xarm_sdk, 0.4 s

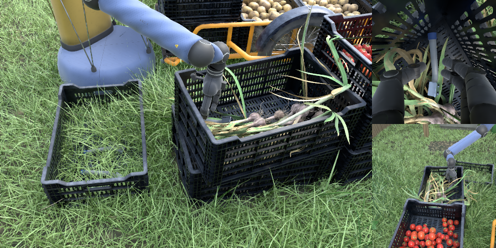R 840 -210 337, -4 -6 -100, -30 95 -4, 36, tips 0 -30 176, 15 28 178, -15 28 178. Camera 1357 -1058 1251, -42 57 -71, 79 61 2
arm.set_servo_cartesian([840.3, -209.8, 337.4, -177.4, -3.5, -162.7])
arm.set_gripper_position(200)
arm.move_thumb(0.0, -30.1, 176.2)
arm.move_index(15.2, 28.3, 178.0)
arm.move_middle(-15.2, 28.3, 177.6)

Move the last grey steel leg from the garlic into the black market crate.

arm.set_servo_cartesian([859.0, -201.4, 339.7, -180.2, 6.1, -159.9])
arm.move_thumb(0.0, -30.2, 176.2)
arm.move_index(15.2, 28.4, 177.9)
arm.move_middle(-15.2, 28.4, 177.5)
